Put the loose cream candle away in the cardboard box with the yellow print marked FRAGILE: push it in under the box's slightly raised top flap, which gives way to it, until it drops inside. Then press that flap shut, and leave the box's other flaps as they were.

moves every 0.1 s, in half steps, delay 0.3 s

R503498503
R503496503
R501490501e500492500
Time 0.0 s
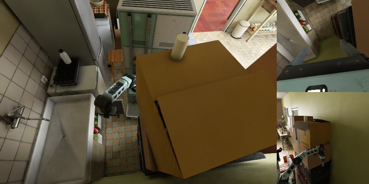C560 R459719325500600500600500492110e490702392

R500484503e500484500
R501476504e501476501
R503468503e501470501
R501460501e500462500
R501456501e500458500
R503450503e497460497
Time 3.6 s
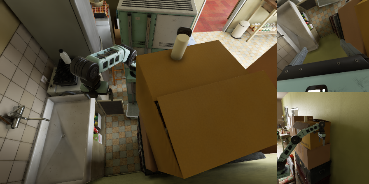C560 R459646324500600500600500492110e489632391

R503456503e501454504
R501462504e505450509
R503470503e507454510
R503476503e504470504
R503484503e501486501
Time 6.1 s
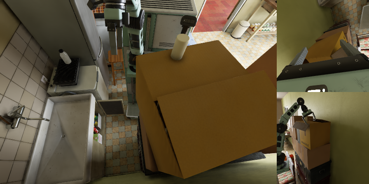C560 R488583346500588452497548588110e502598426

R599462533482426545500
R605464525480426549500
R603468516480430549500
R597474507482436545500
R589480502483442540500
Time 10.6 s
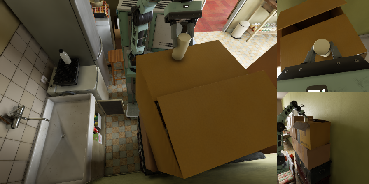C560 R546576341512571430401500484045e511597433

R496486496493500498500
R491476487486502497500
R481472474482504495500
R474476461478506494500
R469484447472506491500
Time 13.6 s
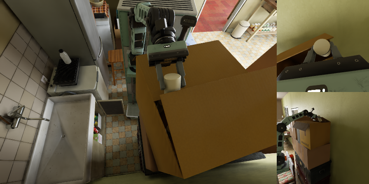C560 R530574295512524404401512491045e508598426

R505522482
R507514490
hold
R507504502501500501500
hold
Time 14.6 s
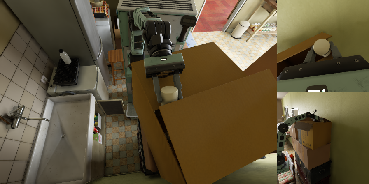C560 R529578288513522403401511490045e508599422

R507470496500494500500
R504470496499494499500e484510468
R503476497e483510473
R497482500500498500500e489506480
R504490502
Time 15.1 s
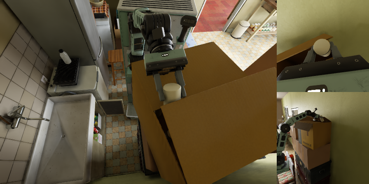C560 R529573287517524404402511486045e507600417

hold
hold
R501504501
R500510500
R497520494
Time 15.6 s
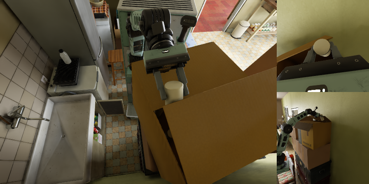C560 R529570286519525405402511483045e505602412

R498526489
R499528487
R502526487
R502518490
R500510494
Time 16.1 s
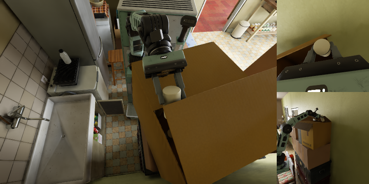C560 R529574284519525405402511483045e504602413

hold
hold
hold
hold
hold
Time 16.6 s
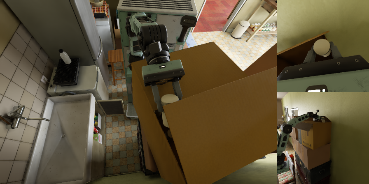C560 R529579281519525405402511483045e504602413

R503496506
hold
hold
R503498503
hold
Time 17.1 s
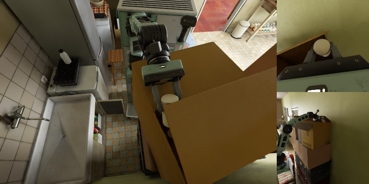C560 R529579281519525405402511483045e504602413

R503498503500500500520
hold
hold
hold
hold
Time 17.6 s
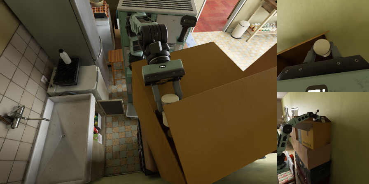C560 R529579282519525405402511483045e504602413

hold
hold
hold
R497484520499500501500
R492470535
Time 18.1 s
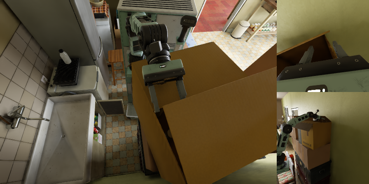C560 R529579282519525405402511483065e504602413

R492458541496500504500
R496454534494500505500
R502450520493500507500
R511444506491500508500
R520452484494500508500
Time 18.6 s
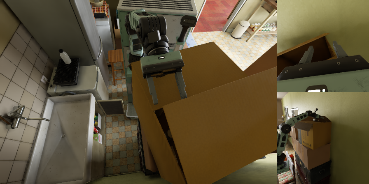C560 R527573287518523405402509483065e503601417

R527464464497500508500
R530486456501502507500
R528512460507502504500
R524542472515502505500
R517566486523502504500
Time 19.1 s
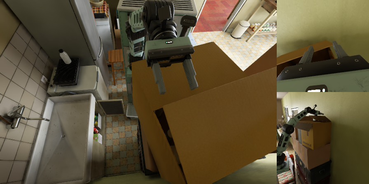C560 R530561285517520403401502483065e505604406

R508574506523502504500
R504574519520502503500
R501568521518502502500
R501558516516500502500
R500544508511500500500e485492514
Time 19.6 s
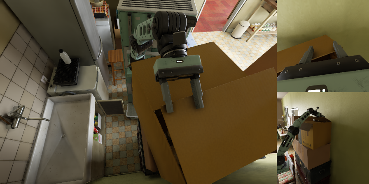C560 R535574279514534407401500485065e510610395

R500530506507500502500
R501518504
R504510504
R501506504
R500508503
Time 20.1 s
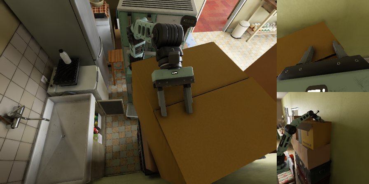C560 R535588281513545412401500486065e506605403

hold
hold
hold
R500490506
R497476514500500500540
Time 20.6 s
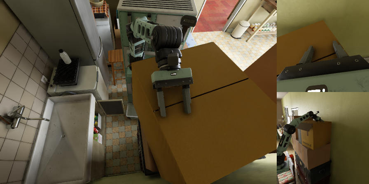C560 R535589282513545411401500486065e505605405

R492456529497500500540
R484446548496500498540
R479448566496500498540
R475456576494500500540
R477468569497500500522
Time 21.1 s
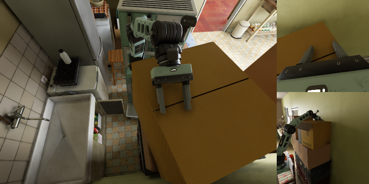C560 R534585284513544411401500486065e505604406

R481480553497500500500e490486553
R489490535e487492536
R495494521
hold
hold
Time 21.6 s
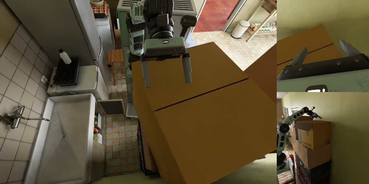C560 R528575300513541410401500485110e503599422

hold
hold
hold
hold
hold
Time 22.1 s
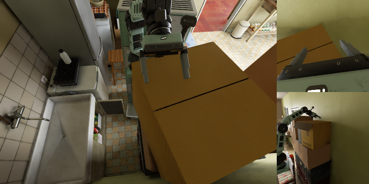C560 R527575303513541410401500485110e503599424

hold
hold
hold
hold
hold
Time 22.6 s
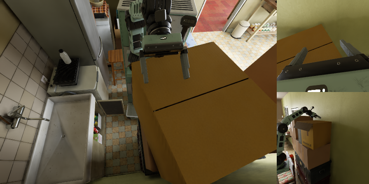C560 R527575303513541410401500486110e503599424

hold
hold
hold
hold
hold
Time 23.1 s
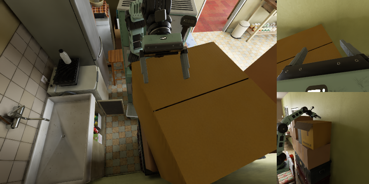C560 R527575303513541410401500486110e503599424

hold
hold
hold
hold
hold
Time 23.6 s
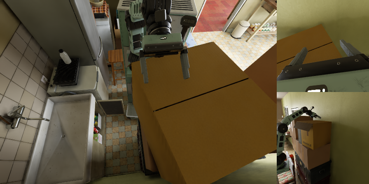C560 R527575303513541410401500486110e503599424

done
